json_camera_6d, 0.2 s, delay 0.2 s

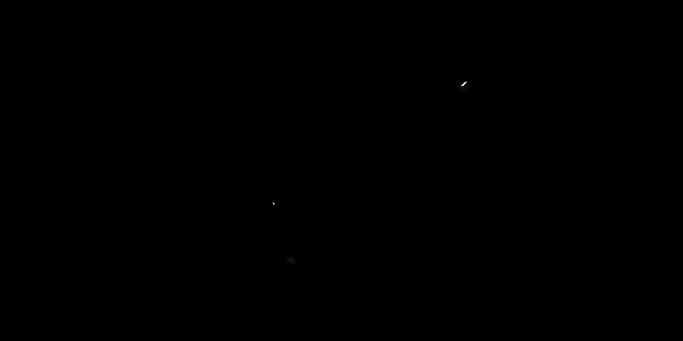R 31 24 1610, 26 -48 84, 41 84 35, 102. L -222 61 1324, -71 25 65, -40 62 -67, 102. Camera 1276, -5 -77 -64
{"right": {"position": [0.031, 0.024, 1.610], "rotation": [0.876, -0.252, -0.411, 0.408, 0.842, 0.353], "gripper": 0.102}, "left": {"position": [-0.222, 0.061, 1.324], "rotation": [0.573, 0.745, 0.342, -0.403, 0.619, -0.674], "gripper": 0.102}}

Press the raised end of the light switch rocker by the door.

{"done": true}
